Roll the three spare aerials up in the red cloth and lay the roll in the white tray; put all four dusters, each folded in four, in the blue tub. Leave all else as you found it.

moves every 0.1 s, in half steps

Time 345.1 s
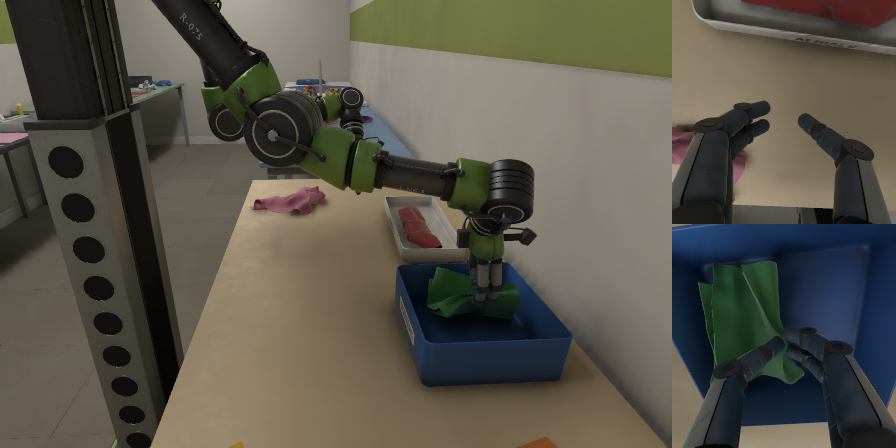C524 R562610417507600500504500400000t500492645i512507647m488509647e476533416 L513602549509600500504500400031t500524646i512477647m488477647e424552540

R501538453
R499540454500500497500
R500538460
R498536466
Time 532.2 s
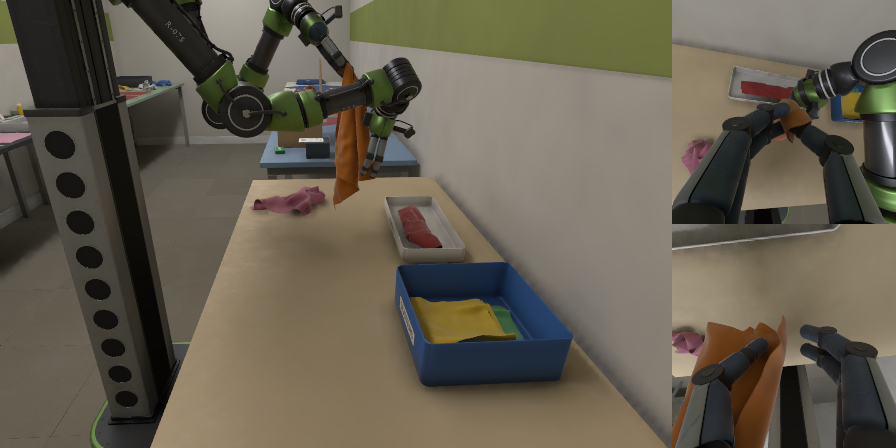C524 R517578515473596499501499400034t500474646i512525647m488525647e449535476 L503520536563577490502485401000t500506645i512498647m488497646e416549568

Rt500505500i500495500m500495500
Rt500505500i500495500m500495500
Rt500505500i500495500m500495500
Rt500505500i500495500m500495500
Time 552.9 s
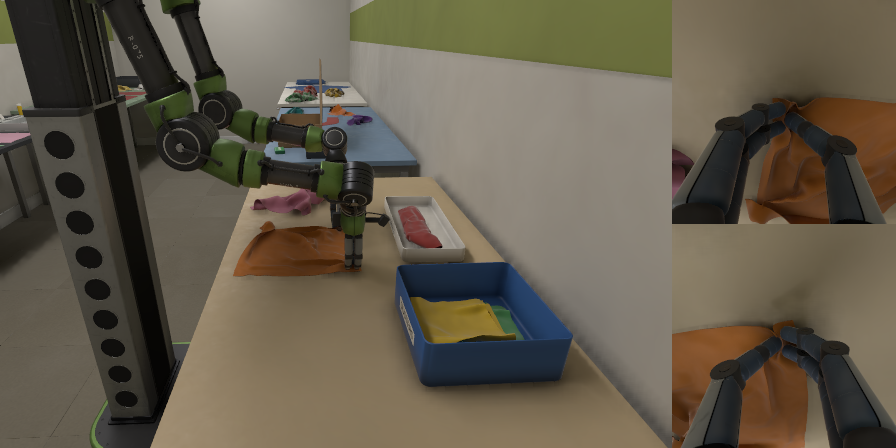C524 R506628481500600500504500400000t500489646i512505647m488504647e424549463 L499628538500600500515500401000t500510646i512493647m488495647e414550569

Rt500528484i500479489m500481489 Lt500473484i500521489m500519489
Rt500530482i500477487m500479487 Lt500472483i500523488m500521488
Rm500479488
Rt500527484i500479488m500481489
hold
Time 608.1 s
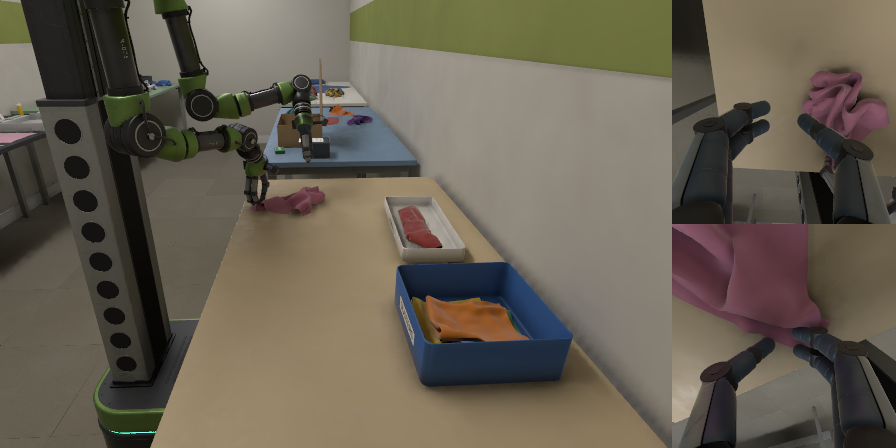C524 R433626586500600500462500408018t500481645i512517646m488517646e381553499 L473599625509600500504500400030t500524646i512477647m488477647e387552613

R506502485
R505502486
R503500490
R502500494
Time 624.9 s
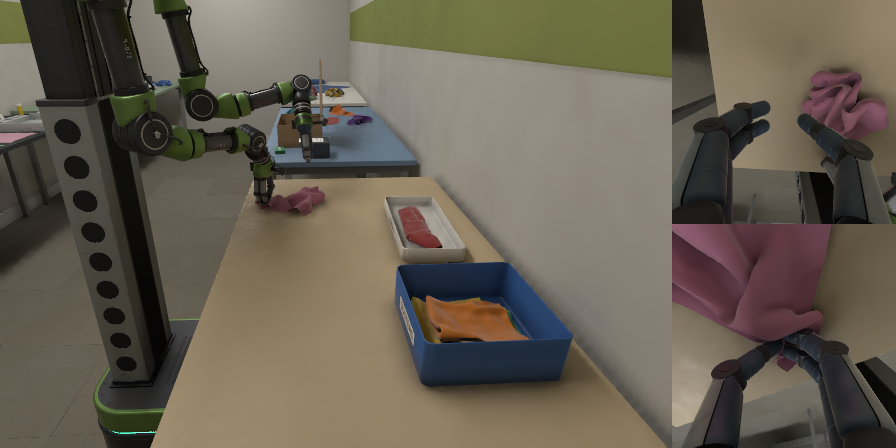C524 R439628588500600500467500406000t500491645i512504647m488505647e384552503 L473599625509600500504500400030t500524646i512477647m488477647e387552613

Rt500530482i500477486m500478487
Rt500529483i500477487
Rt500528483
Rm500479488
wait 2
R497500498
R498494496
R499486494
R499476494
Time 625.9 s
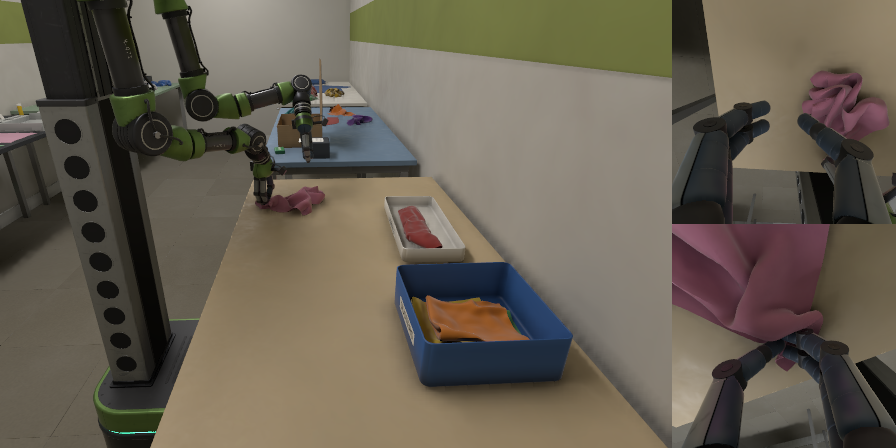C524 R439627588500600500467500406000t500492645i512504647m488504646e383553503 L473599625509600500504500400030t500524646i512477647m488477647e387552613

R499464494
R499458494
R502456494
R500458493
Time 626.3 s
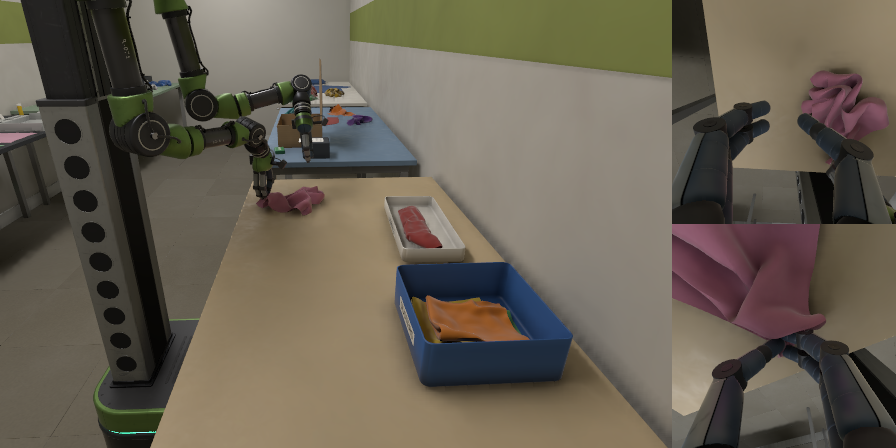C524 R439621587500600500467500406000t500492645i512504647m488504646e383553501 L473599625509600500504500400030t500524646i512477647m488477647e387552613

R500462493
R500468493
R501474496
R501482496
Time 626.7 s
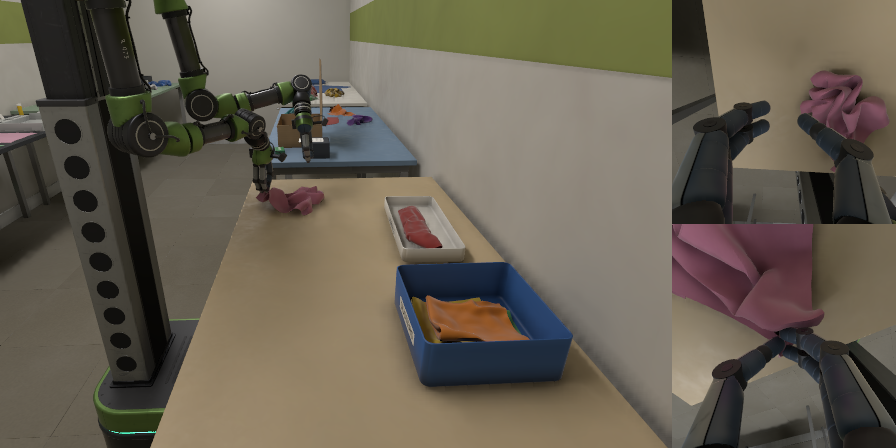C524 R439616586500600500467500406000t500492645i512504647m488504646e382553500 L473599625509600500504500400030t500524646i512477647m488477647e387552613

R500488497
hold
hold
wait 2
R498494496
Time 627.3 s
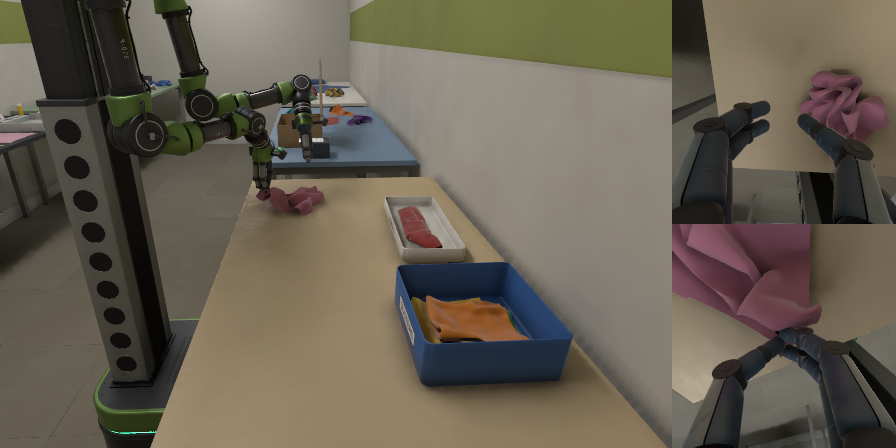C524 R439614586500600500467500406000t500492645i512504647m488504646e382553500 L473599625509600500504500400030t500524646i512477647m488477647e387552613

R500488493500498497500
R501480486500496497500
R502474481498496496500
R504466475499494494500
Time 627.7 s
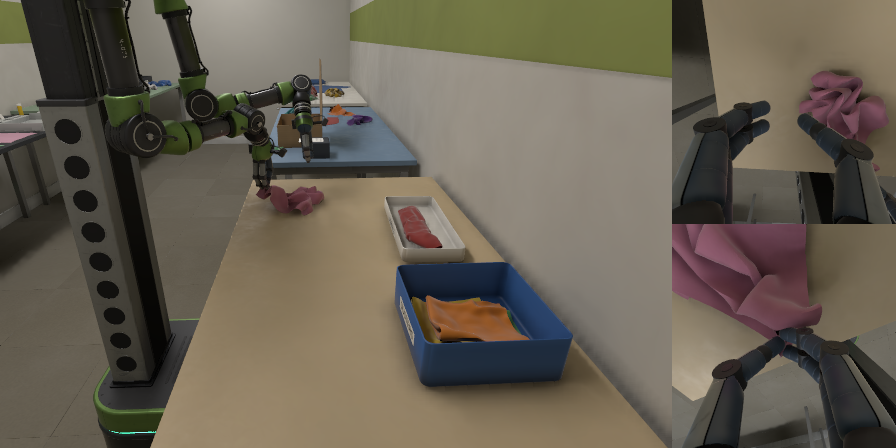C524 R440612584501600499468500405000t500492645i512504647m488504646e381553499 L473599625509600500504500400030t500524646i512477647m488477647e387552613

R504460471499494494500
R505454466499492492500
R506450465499492492500
R506448462497490490500
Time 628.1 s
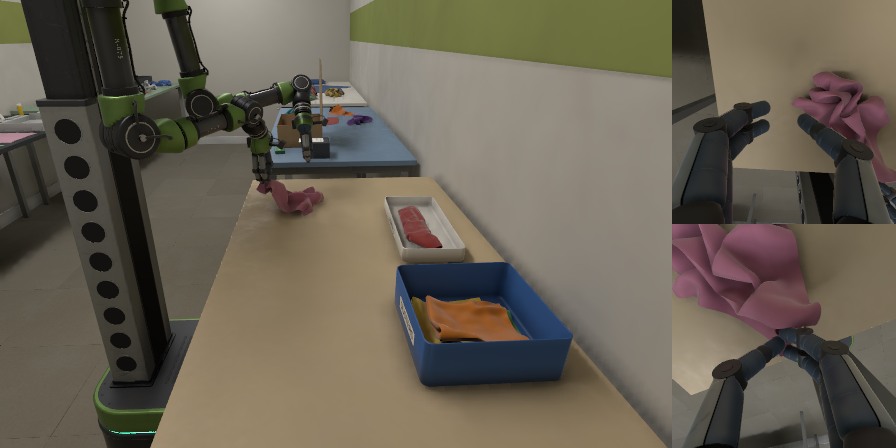C524 R441605579506600499472501404000t500492645i512504647m488504646e378553496 L473599625509600500504500400030t500524646i512477647m488477647e387552613

R507450460497490490500
R508450459499490492500
R511454456499492492500
R515458454499492492500
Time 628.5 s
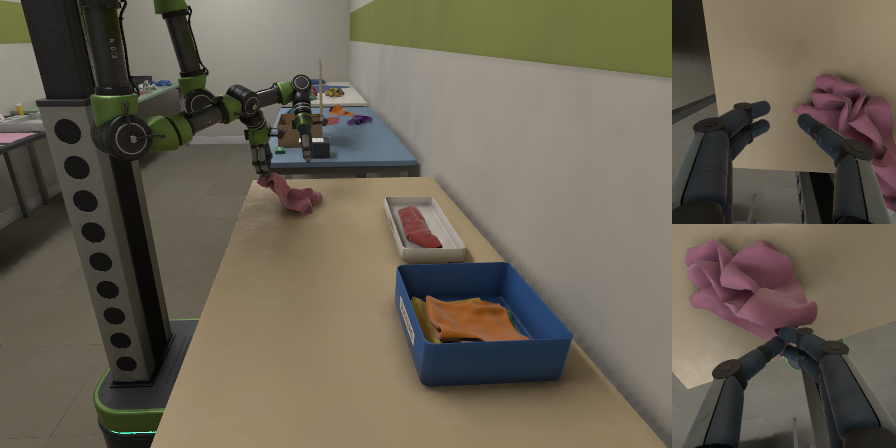C524 R443597573511599499477501403000t500493645i512504647m488504646e375552493 L473599625509600500504500400030t500524646i512477647m488477647e387552613

R516460452497492490500
R517462450496492492500
R517462450496492492500
R517466455498492493500
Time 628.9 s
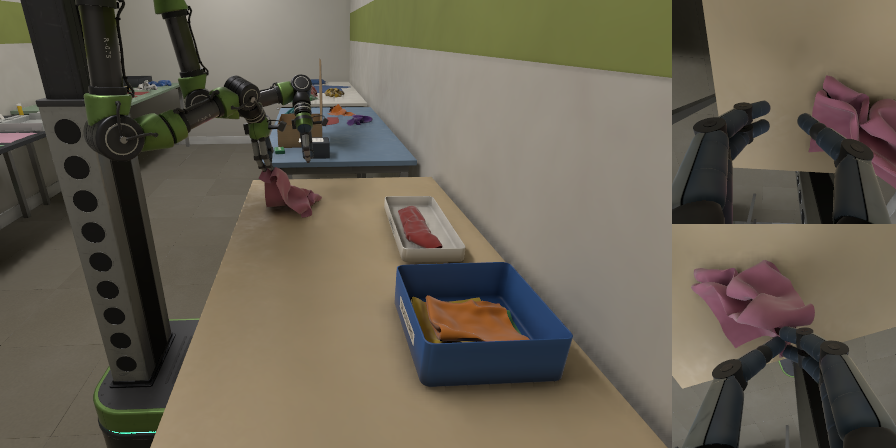C524 R446590565516599498482501402000t500493645i512504647m488504646e372552491 L473599625509600500504500400030t500524646i512477647m488477647e387552613

R514470458498492493500
R510474463498494493500
R508478469499494494500
R507482478499496494500
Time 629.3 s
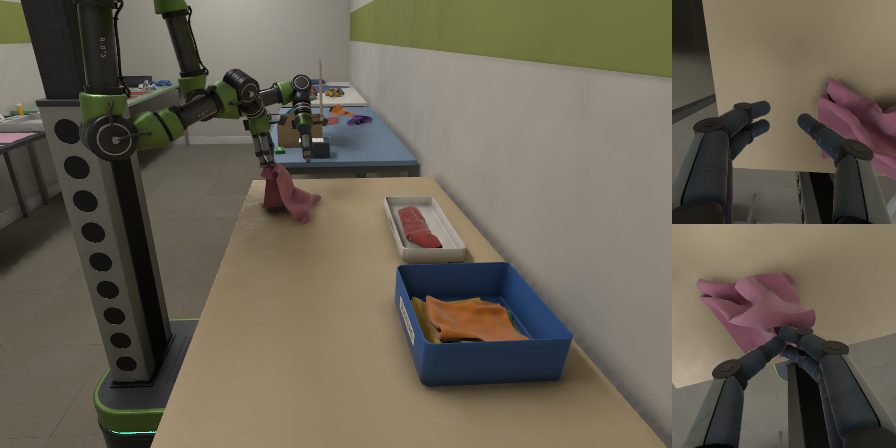C524 R448586559519598498486501401000t500493645i512504647m488504646e370552490 L473599625509600500504500400030t500524646i512477647m488477647e387552613

R506488482
R503492490
hold
hold
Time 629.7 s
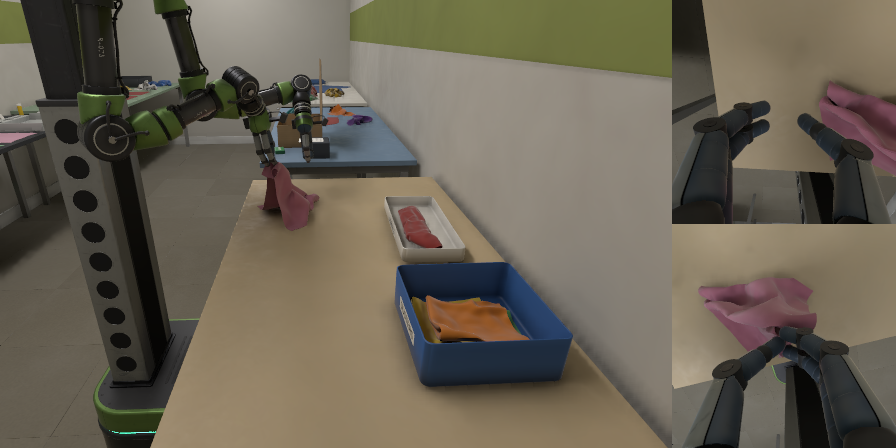C524 R449584557521598498487501401000t500493645i512504647m488504646e369552490 L473599625509600500504500400030t500524646i512477647m488477647e387552613

hold
hold
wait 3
R498500496 L494500495500498500500t500499500i500501500m500501500
R499502494 L487502488500496500500t500495499i500504499m500503499
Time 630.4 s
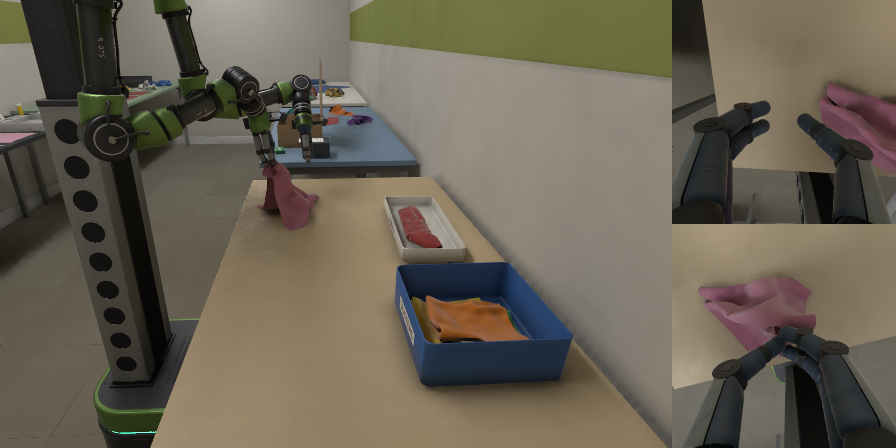C524 R450585556521598498487501401000t500493645i512504647m488504646e369552490 L472600625508600500505500400029t500523646i512477647m488477647e386552612

R499506492500498500500 L478504479499494502500t500499500i500501500m500501500
R498508489 L472506471499492502500i500501500m500501500
R499512484500498503500 L462508464499488502500
R500514483 L457510457499486502500
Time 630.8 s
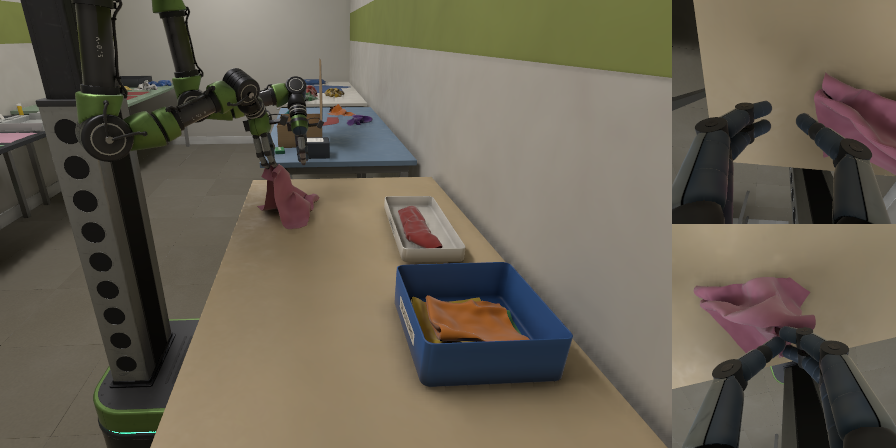C524 R450586555520598498488501401000t500493645i512504647m488504646e368551489 L468601620507600500510499401027t500522645i512478647m488478646e381552610

R500516480 L449512451500484503500
R501516478 L445512446499482504500
R501518478500498503500 L442514444499482504500
R501518478 L442514444498482503500
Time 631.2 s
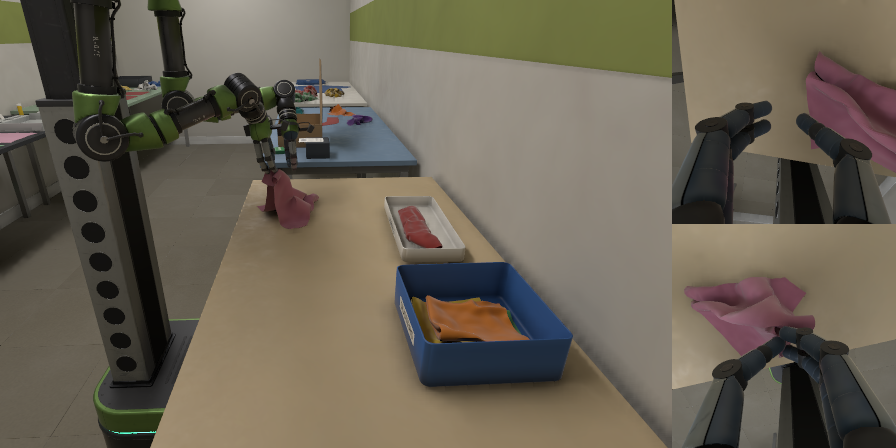C524 R450589551519598498488501401000t500493645i512504647m488504646e366551489 L459603612505600501520500402027t500522646i512478647m488478646e371553607

R500518477 L442514444498482503500
R500518477499500502500 L442514444498482503500
R501518476499500502500 L445516441498482503500
R501518478500498503500 L449518439500484503500
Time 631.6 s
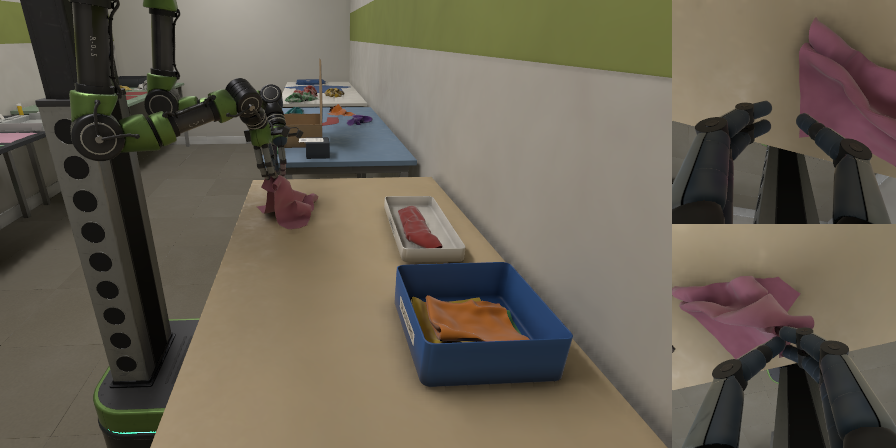C524 R450592548517598498489500401000t500493645i512504647m488504646e365551489 L450606602503600500530499405027t500522646i512479647m488478646e359551606

R502520477500498503500 L454522435500484503500
R501520478 L457522435499486504500
R501520478500498503500 L458524436498486503500
R501518478 L460526437498486503500
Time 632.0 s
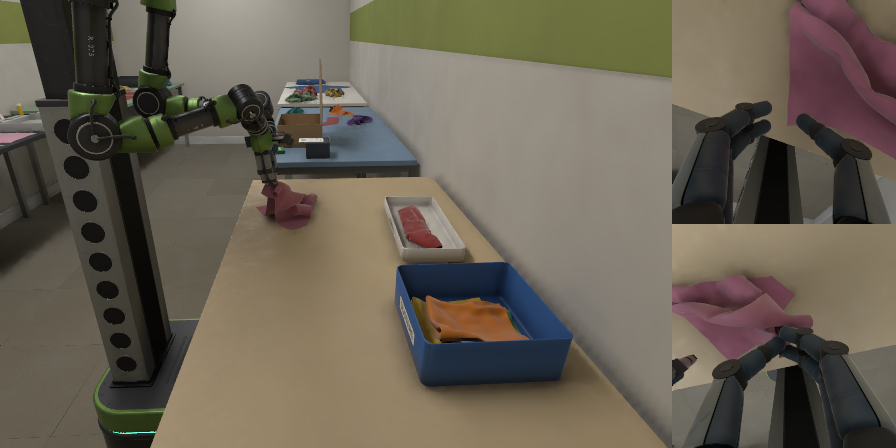C524 R451596544516599499490500401000t500493645i512504647m488504646e363551490 L443610592501600500538500407027t500522646i512479647m488478646e351549608

R501516478 L467534448499488502500
R502514481499500502500 L476540459
R500514483499500502500 L486544472499494502500
R501512486 L492540481
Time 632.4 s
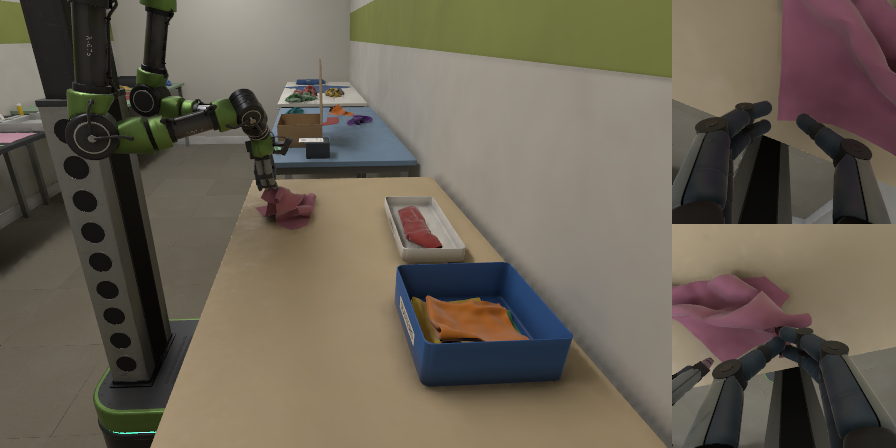C524 R451598541515599499490500401000t500493645i512504647m488504646e362551490 L439616585500600500542500409027t500522646i512479647m488479646e347548612

R500508490499498502500 L497534488
R500506493 L499524492
L498514496
hold
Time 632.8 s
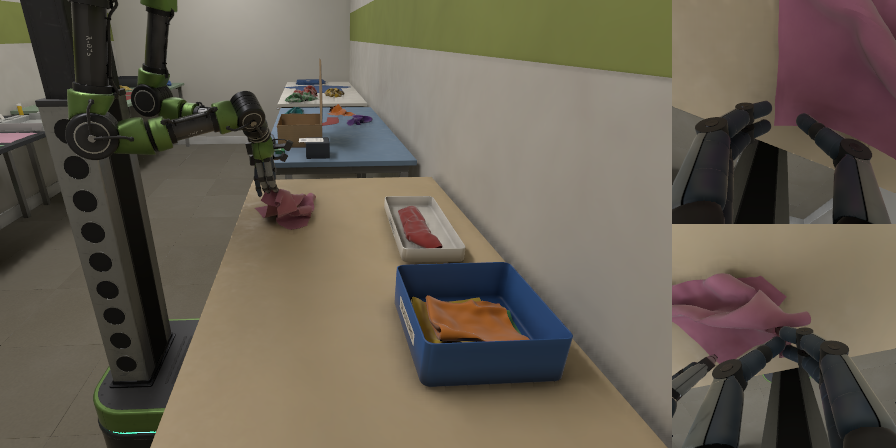C524 R451599540514599498491500400000t500493645i512504647m488504646e362551491 L439620584500600500543500410027t500522646i512479647m488479646e348548613

L498502499
hold
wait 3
L498502496
L496506492501498498500
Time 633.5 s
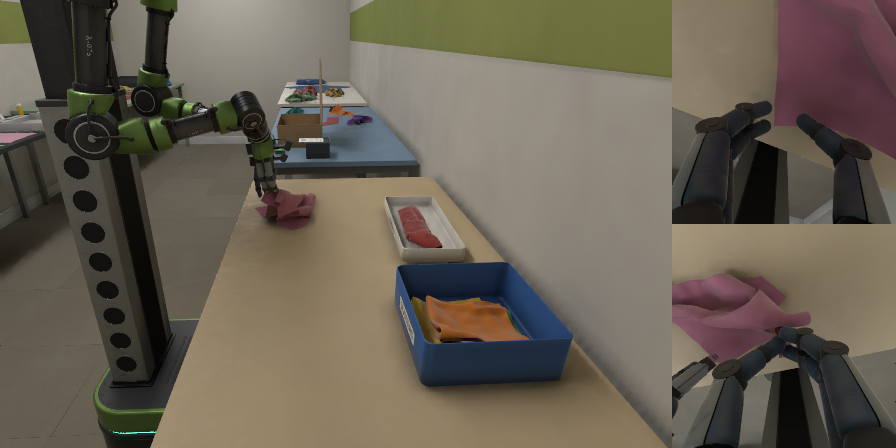C524 R451599540514599498491499400000t500493645i512504647m488504646e362551491 L439620584500600500543500410027t500522646i512479647m488479646e348548613

L495510486
L493512482
L492516477500498500500
L492520477
